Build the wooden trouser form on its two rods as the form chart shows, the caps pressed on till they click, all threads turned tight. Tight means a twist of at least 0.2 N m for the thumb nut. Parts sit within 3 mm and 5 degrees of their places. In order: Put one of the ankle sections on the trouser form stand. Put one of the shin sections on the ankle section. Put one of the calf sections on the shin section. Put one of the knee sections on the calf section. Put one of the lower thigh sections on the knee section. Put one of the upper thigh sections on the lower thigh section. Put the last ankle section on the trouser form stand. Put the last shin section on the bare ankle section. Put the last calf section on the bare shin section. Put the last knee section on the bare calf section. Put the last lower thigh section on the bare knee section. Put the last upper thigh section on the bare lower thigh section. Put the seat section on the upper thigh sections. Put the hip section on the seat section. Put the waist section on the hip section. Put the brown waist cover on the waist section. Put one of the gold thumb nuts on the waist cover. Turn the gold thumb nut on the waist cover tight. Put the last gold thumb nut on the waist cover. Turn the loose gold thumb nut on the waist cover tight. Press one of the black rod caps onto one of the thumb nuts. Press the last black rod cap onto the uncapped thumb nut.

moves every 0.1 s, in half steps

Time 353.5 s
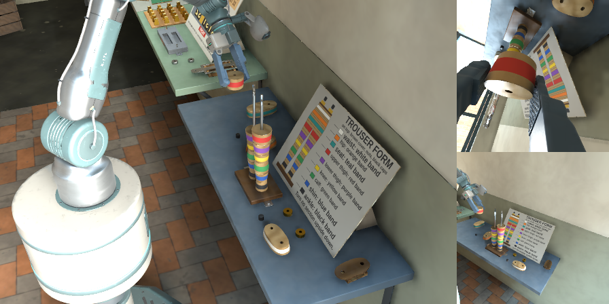C536 R507689595536575445583500555055e431596561

R526404416
R526406416
R528420415
R532442414
R534468419
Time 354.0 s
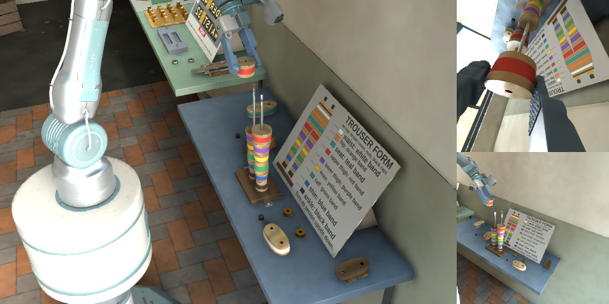C536 R514667573536575445583500555055e426588545

R530490430
R521502454
R508502479
R500498496
R497498499
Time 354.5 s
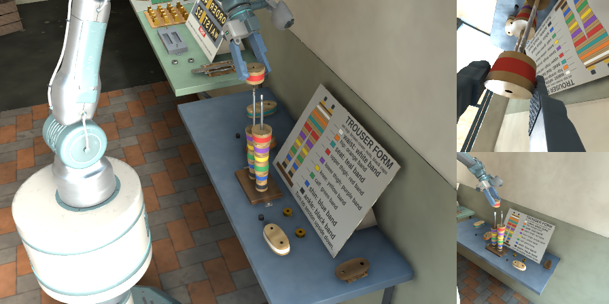C536 R520665561537574444583500555055e425587541

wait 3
R497498499
hold
hold
R497506499
R496514500
R496520500
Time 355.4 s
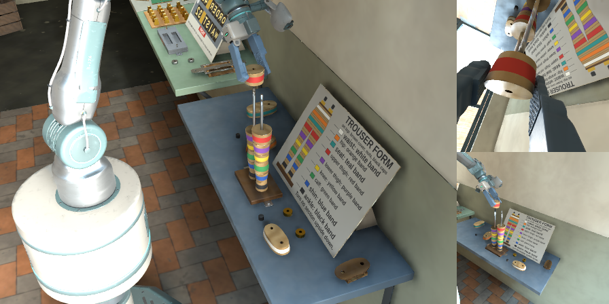C536 R520666561537575444583500555055e426587541

R497524499
R499542498
R499564498
R499586498
R499600498
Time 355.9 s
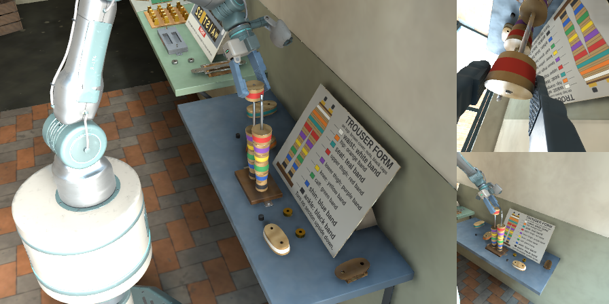C536 R520679561536574444584501555055e430589544

R499604498
R498598501
R498578501
R498554501
R500526500
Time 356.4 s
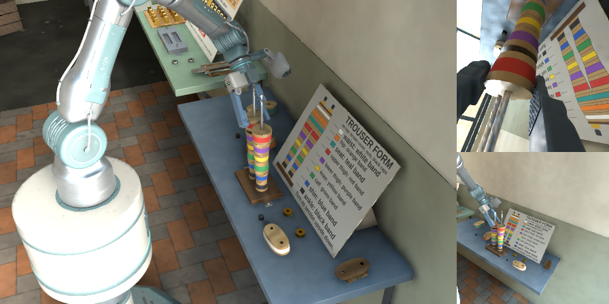C536 R520705561536574444583501555055e439595551

hold
R499498498502500499500
hold
hold
R499498498500500500510
R499498498502500499508
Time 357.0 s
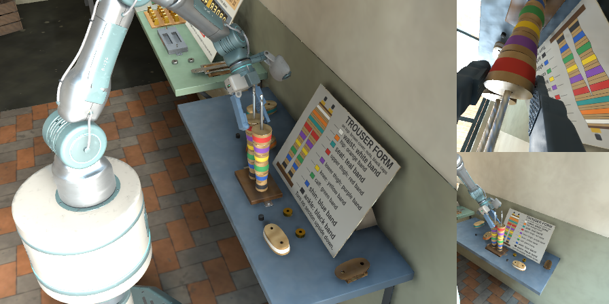C536 R520706561536574444583501555061e439595552

hold
hold
R496494502
R489474516
R480452535500498500500
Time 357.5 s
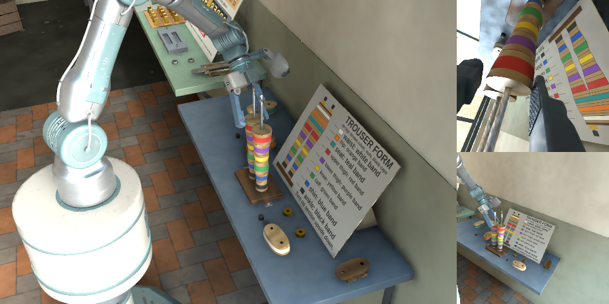C536 R519702563537575445583500555063e438595551

R474440564503490501500
R473448591509480505500
R487486613514466511500
R502528624519452518500
R510556627520444522500
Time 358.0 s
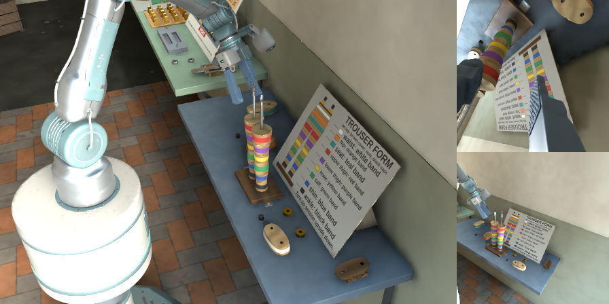C536 R516699591542583464564500577063e432593554

R510560627520444522500
R508560626519444524500
R508560626518442527503
R509558623517442528500
R509558623514444527500
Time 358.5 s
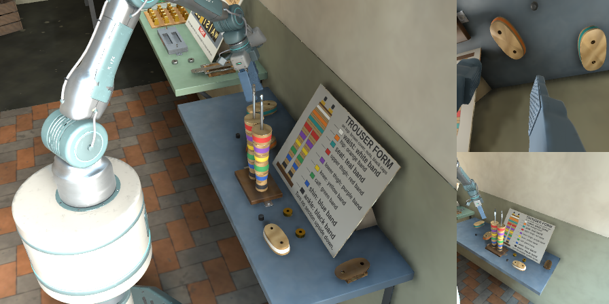C536 R518715624532595496519498598066e441602565

R508560621510444528500
R505560620507444530500
R505556614504446529500
R504552603503452527500
R504552588502458523500
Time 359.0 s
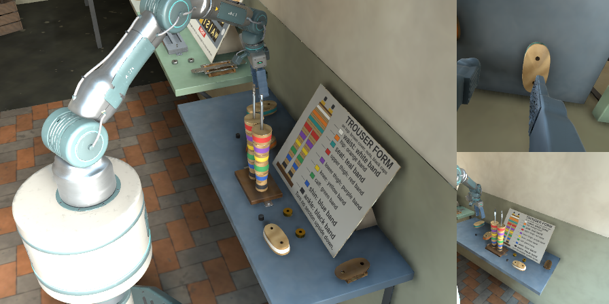C536 R519730654506600507474494596066e455626581

R502556574499464518500
R501562548499478512500
R499562522501490506500
R500538504
hold
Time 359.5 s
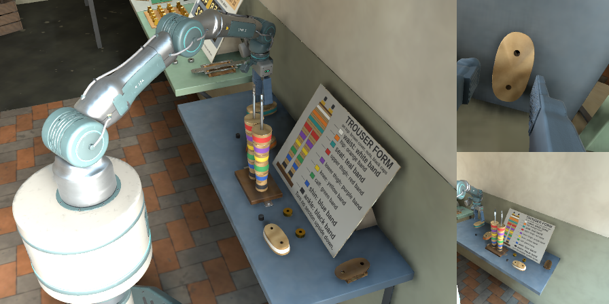C536 R520743663497600507461493592066e462648590

R498496496502500499500
hold
R499498498
R499498498
R498500496
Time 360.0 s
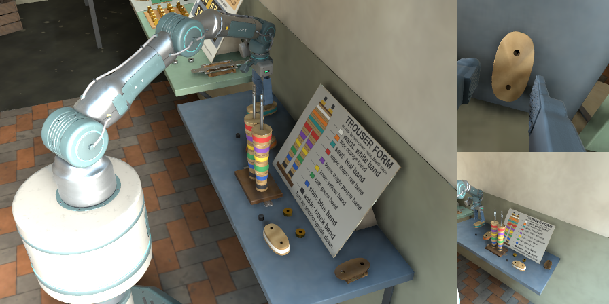C536 R520743663497600507461492592066e462648590

R498514496
R498532496
R497544497
R497544497
R497534499
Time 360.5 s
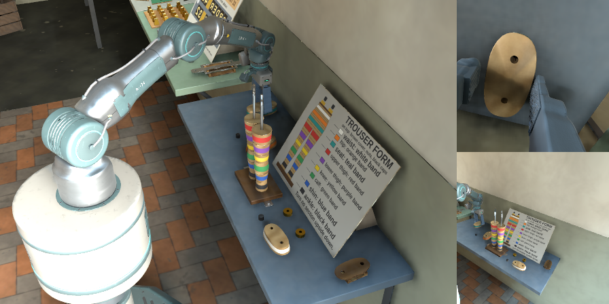C536 R519753663497600507461493592066e462652591

R499522498
R498510496
R498502496
hold
R499496498
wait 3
R498494496
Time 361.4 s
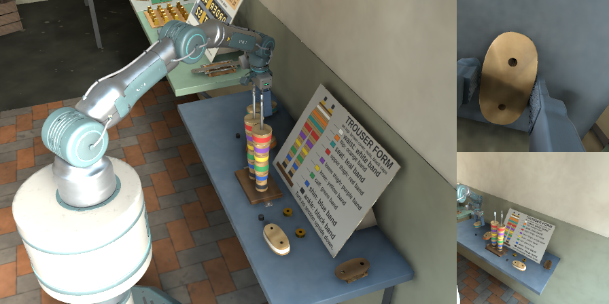C536 R519756663497600507461492592066e463654592

hold
hold
hold
R499498498500500500483
hold
hold
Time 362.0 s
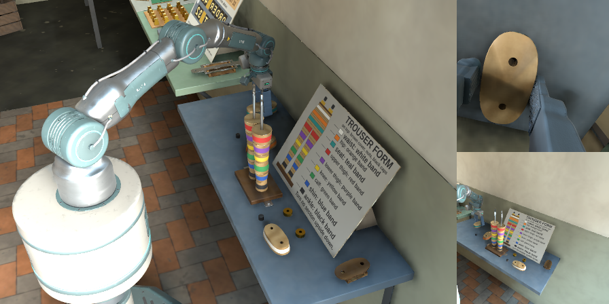C536 R519755663497600507461493592060e463654592

hold
R498492496
R498468496
R499438494500502500500
R499412478500510500500
